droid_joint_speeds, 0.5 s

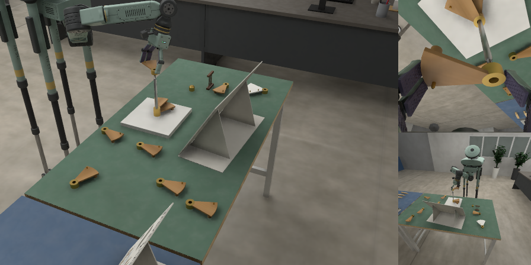R joints 48 120 -88 84 -71 115 152, 722 -93 233, -16 -33 -93, 90 -44 0, 104. Torso joints 613. Base. Camera 1643 -1233 947, -42 70 -58, 85 52 1

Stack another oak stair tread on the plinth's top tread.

[0.03, -0.09, -0.07, 0.12, -0.05, -0.11, 0.09, 0.23, 0.000, 0.000, 0.000, 0.000]
